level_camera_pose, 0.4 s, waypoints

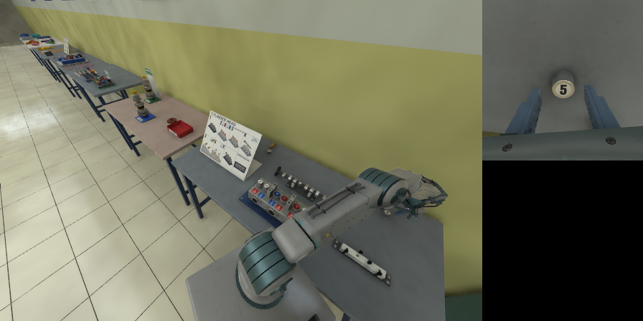R 736 734 390, 9 98 18, -90 0 44, 50. Base. Head -29 45. Camera 778, 0 70 71, 100 0 0
R684683347509598518410500544050 B500500500 E500500

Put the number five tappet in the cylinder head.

R684687348509598518410500544050
